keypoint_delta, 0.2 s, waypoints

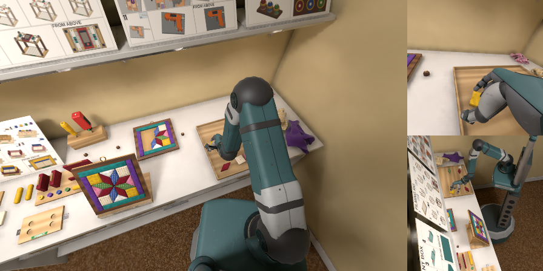R 40 810 482, -46 88 15, 32 0 95, 36, tips 15 12 124, 15 81 126, 6 44 74. Base. Head 9 56. Camera 864, 0 83 56, 100 0 0

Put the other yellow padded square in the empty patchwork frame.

R517500516500500505505500503t500500500i500499500m500500500 B500500500 E500500
